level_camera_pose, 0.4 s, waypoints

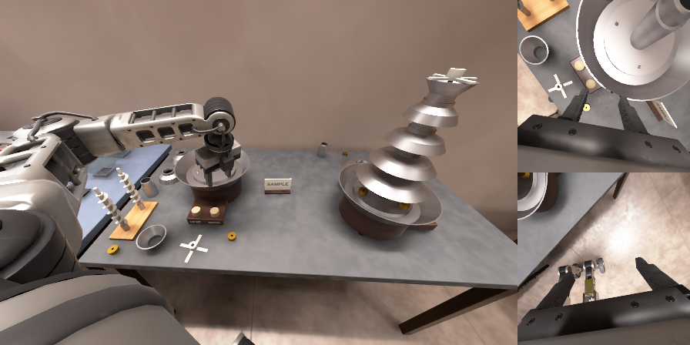R 445 213 49, 0 100 0, 85 0 -52, 110. L -120 331 402, -18 96 19, 72 0 69, 55. Base. Head 31 38. Camera 520, 0 61 79, 100 0 0
R611553262500600500585500448110 L470583351482596519572500569055 B500500500 E500500

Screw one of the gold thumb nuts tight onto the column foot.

L478613329498600501547500588055
